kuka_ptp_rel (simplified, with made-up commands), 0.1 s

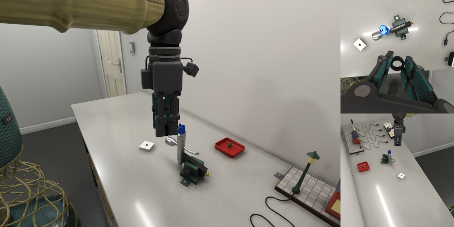R joints 137 55 49 91 -65 -90 -149, 750 -449 1047, -1 0 -100, -9 -100 0, 29. Torso joints 502. Camera 655 -761 1225, 30 86 -42, 95 -32 1

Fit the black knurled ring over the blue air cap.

PTP_REL {A1 -1.41, A2 -2.10, A3 0.63, A4 -2.08, A5 0.56, A6 0.87, A7 -3.69}
GRIP(19.9)
